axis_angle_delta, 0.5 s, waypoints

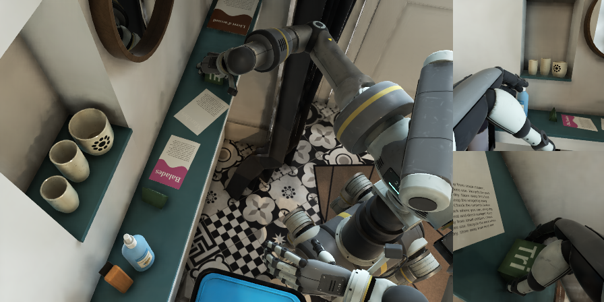R 325 -588 22, -32 -30 -90, 68 -73 0, 59, tips 13 3 105, 19 74 106, 5 74 105, -8 34 55, -18 32 50. L 492 6 258, -3 -82 -58, -88 30 -38, 81, tips 13 10 103, 18 -89 104, 3 -89 105, -11 -90 102, -24 -88 86. Camera 696 116 954, -25 -42 -87, -86 51 0

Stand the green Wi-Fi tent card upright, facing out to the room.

right position: 0.0 0.0 1.0; rotation: -0.87 0.48 -0.06 0.5; gripper: 4.1; thumb: 0.0 1.7 -0.1; index: 0.0 -0.3 0.0; middle: 0.0 -0.9 -0.1; ring: 0.0 0.0 -0.3; little: 0.2 0.1 -0.3
left position: 0.0 0.0 0.0
